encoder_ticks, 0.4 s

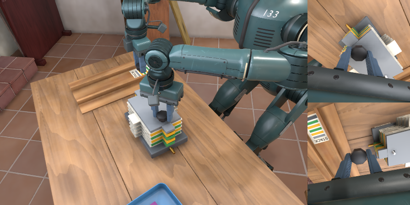R joints 101 26 -86 81 -83 100 -121, 513 -115 161, 1 -1 -100, 5 100 -1, 35. L joints 106 20 -102 69 -74 89 82, 555 109 133, 0 0 -100, 57 -82 0, 35. Torso joints 245. Base. Camera 801 568 671, -32 -66 -68, -87 48 -7
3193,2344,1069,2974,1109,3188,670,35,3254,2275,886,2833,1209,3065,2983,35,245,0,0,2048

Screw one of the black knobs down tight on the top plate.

3191,2344,1068,2972,1108,3186,668,0,3235,2273,914,2821,1186,3079,2374,0,246,0,0,2048
